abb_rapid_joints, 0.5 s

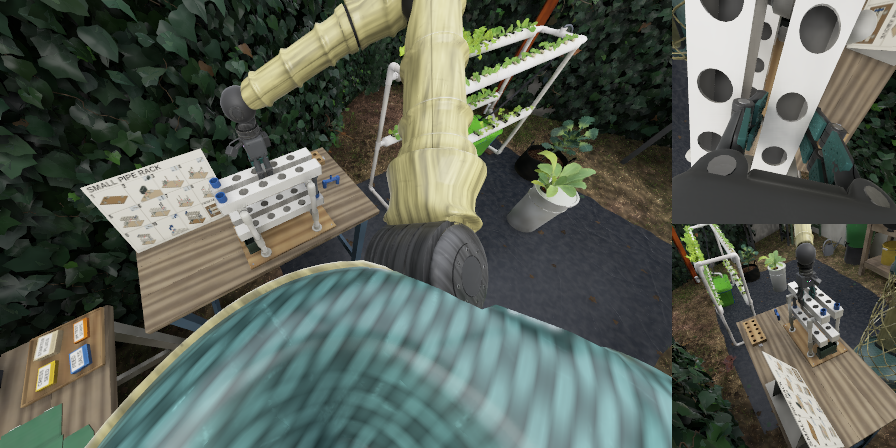R joints 133 56 32 116 -77 -63 -24, 639 -369 313, 1 -1 -100, 93 -36 1, 52. Torso joints 796. Base. Camera 81 -57 853, 34 -44 -83, -80 -60 -1
MoveAbsJ [133.2,56.3,31.6,115.7,-77.2,-63.1,-24.1], vmax, fine, tool0;
g_MoveTo 51.7;
Set_torso [795.6];
Set_base [0.0,0.0,0.0];

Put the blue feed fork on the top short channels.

MoveAbsJ [138.1,57.8,32.7,112.4,-72.7,-69.1,-28.8], vmax, fine, tool0;
Set_base [0.0,0.1,0.0];
